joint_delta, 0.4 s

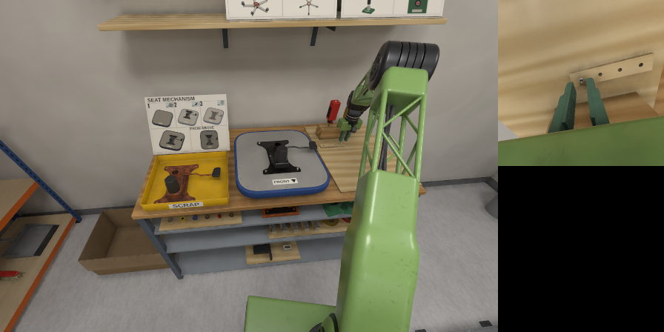R joints 13 55 76 0 49 -26, 1006 -222 839, 0 0 -100, -22 98 0, 20. Torso joints 609. Base. Camera 22 204 1534, 72 8 -69, 11 -99 0

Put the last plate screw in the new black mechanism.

R500510504500486500500 B500500500
